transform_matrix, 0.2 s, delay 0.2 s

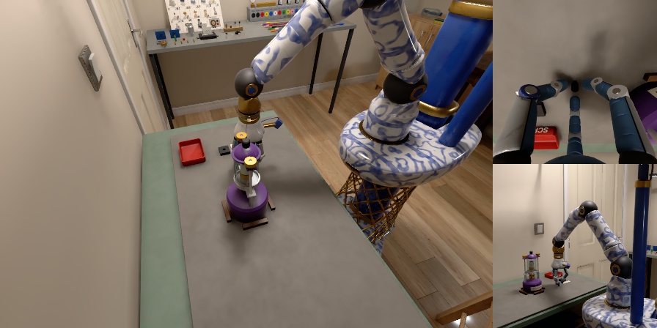R 518 -144 45, 0 0 -100, 72 70 0, 26, tips 0 -21 147, 18 10 147, -18 11 146. Base. Camera 804 342 567, -35 -62 -70, -86 51 -2
matrix: -0.695 0.719 0.004 0.518 0.719 0.695 -0.003 -0.144 -0.005 0.001 -1.000 0.045; gripper: 0.026; thumb: 0.000 -0.021 0.147; index: 0.018 0.010 0.147; middle: -0.018 0.011 0.146
base: 0.000 0.000 0.000

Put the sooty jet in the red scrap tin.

matrix: -0.693 0.720 0.006 0.518 0.720 0.693 -0.004 -0.144 -0.008 0.002 -1.000 0.038; gripper: 0.024; thumb: 0.000 -0.018 0.147; index: 0.015 0.009 0.147; middle: -0.016 0.010 0.146
